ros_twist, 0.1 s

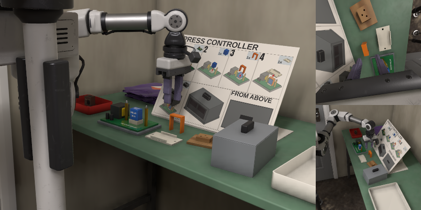R 670 -33 104, 0 0 -100, -100 5 0, 39. Base. Camera -272 -638 394, 79 55 -27, 58 -81 4

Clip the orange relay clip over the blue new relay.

twist: {linear: {x: 0.009, y: -0.034, z: -0.087}, angular: {x: -0.04, y: -0.01, z: 0.00}}
gripper: {position: 0.039}
cmd_vel: {linear: {x: 0.000, y: 0.000}, angular: {z: 0.00}}
